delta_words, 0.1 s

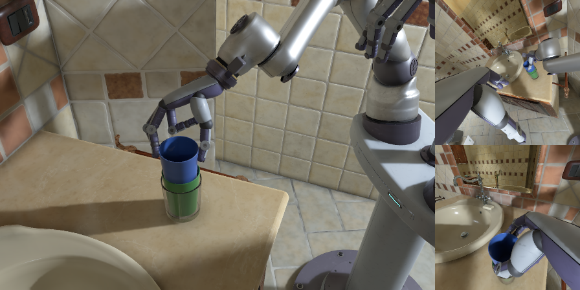R -68 535 605, -8 81 -58, -99 0 14, 65, tips 17 9 137, 26 91 138, 5 90 138, -11 28 71. L 275 294 589, 0 100 0, 92 0 38, 106, tips 17 12 136, 28 -115 137, 6 -116 138, -18 -116 134. Camera 1592, 1 65 76, 100 -1 0

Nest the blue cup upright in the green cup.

R right 1 down 11 tipaway 0 close 15t501511500i500495500m500495499r500500501 L right 0
